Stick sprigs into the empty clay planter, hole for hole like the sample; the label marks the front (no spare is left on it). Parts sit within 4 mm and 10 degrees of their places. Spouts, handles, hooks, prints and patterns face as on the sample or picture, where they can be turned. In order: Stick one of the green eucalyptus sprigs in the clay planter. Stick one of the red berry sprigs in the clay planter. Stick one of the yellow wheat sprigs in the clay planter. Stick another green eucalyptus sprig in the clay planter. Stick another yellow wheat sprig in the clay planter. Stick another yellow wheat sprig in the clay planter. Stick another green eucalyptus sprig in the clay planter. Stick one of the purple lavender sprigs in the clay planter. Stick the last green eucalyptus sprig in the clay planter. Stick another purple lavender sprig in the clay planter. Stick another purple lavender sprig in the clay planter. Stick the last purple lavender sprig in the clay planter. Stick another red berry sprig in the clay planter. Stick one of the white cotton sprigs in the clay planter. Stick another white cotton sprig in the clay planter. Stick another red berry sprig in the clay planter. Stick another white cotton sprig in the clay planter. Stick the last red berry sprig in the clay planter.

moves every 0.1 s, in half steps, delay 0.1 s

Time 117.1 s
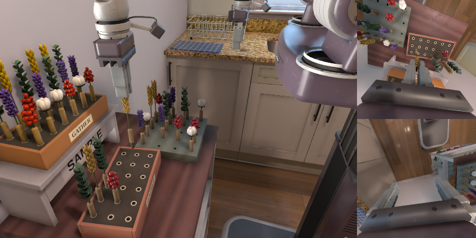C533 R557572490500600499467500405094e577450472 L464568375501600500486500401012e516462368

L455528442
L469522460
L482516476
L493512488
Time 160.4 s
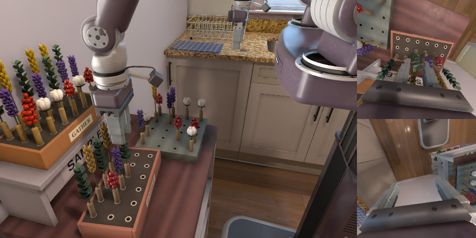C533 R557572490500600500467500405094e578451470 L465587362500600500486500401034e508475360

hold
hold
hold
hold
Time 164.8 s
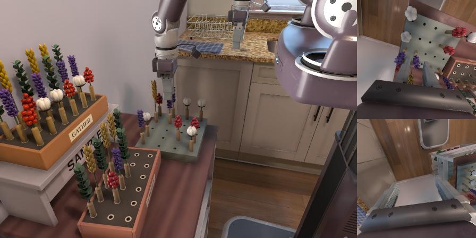C533 R557572491500600499467500405094e578451470 L490596430500600499486499401034e521483402

hold
hold
L501500497500500500477
hold
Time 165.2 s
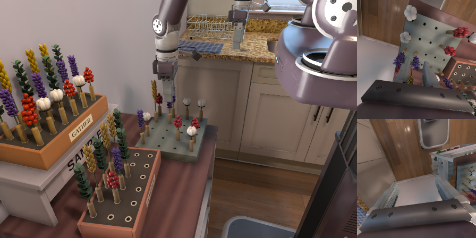C533 R557572491500600499467500405094e578451470 L490597430500600500486500401034e520483403

hold
hold
hold
hold
L502486499
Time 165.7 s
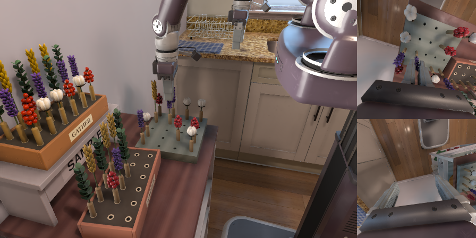C533 R557572491500600499467500405094e578451470 L490597430500600500486500401013e520483403

L502472499
L501456497
L498444492
L487452464
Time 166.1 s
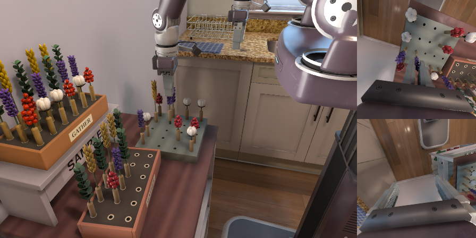C533 R557572491500600499467500405094e578451470 L490592430500600500486500401013e522480401

L475468434
L468482415
L464488408
L463492406500500500500
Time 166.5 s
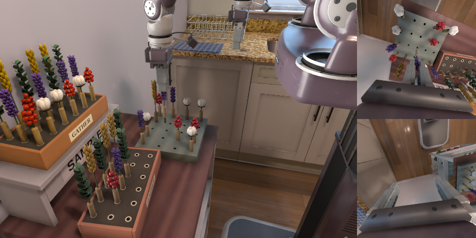C533 R557572491500600499467499405094e578451470 L485584418500600500486500401013e521473393

L463494406
L464494408
L464494408
L464496408
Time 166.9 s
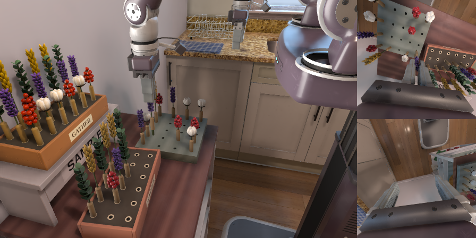C533 R557572490500600499467500405094e578451470 L476583398500600500486500401013e516471381

L465498410
L468500420500500500500
L474502432
L483506452
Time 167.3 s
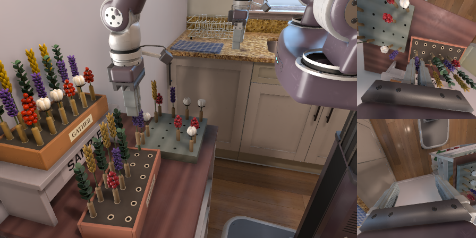C533 R557572490500600499467500405094e578451471 L469582380500600501486501401013e512471370

L489508472
L495508487
L500508496
hold
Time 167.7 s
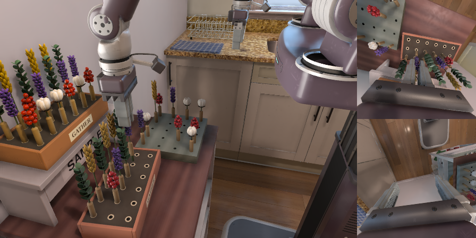C533 R557572490500600500467500405094e578451470 L466584373500600500486500401013e510473366

L503502501
hold
L502500499
hold
